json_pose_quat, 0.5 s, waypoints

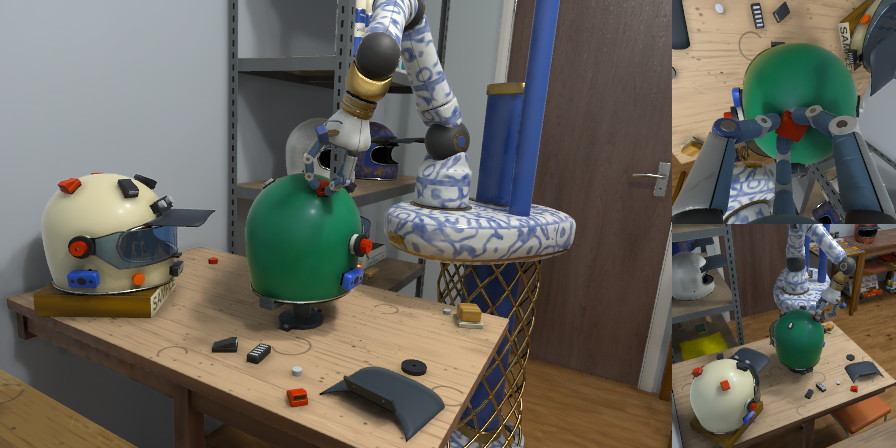R 481 140 312, 13 -38 -92, -1 -93 38, 20, tips 0 -13 144, 19 8 145, -18 9 145. Base. Camera 908 915 429, -49 -85 -21, -87 49 5
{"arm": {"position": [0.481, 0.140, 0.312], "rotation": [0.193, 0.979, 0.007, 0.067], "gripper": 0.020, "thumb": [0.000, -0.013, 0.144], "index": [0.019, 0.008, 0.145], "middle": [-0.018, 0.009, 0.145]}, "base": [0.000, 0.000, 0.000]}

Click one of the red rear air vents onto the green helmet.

{"arm": {"position": [0.482, 0.143, 0.310], "rotation": [0.192, 0.979, 0.006, 0.064], "gripper": 0.004, "thumb": [0.000, -0.011, 0.143], "index": [-0.003, 0.007, 0.136], "middle": [0.003, 0.005, 0.134]}}
